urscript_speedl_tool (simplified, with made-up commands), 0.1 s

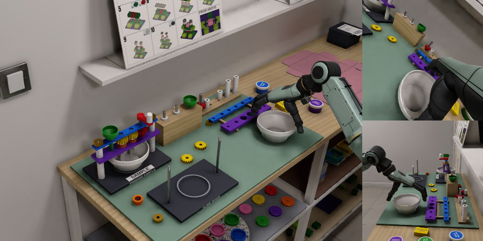R 351 932 1336, 0 100 0, -81 0 59, 115, tips 19 -31 137, 27 143 137, 5 144 138, -16 144 133. Base. Camera 1000, 1 57 82, 100 -3 0

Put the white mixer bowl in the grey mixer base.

speedl(in_tool([0.000, 0.000, 0.000, 0.00, 0.00, 0.00]), a=5)
rq_move(0)
set_thumb([0.000, 0.000, 0.000])
set_index([0.000, 0.000, 0.000])
set_middle([0.000, 0.000, 0.000])
set_ring([0.000, 0.000, 0.000])
set_base([0.000, 0.000, 0.00])
